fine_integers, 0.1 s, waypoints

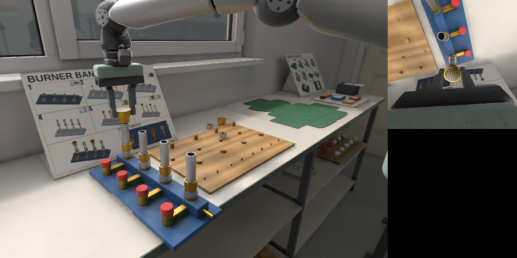R 605 -462 178, 0 0 -100, 98 18 0, 39. Base. Camera 655 156 358, -35 -86 -36, -93 37 1
60479,-46189,17804,-20127,-24096,-15,3885,0,0,0

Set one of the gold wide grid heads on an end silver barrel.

60552,-46255,16674,-20269,-24057,-37,37,-10,-5,-7
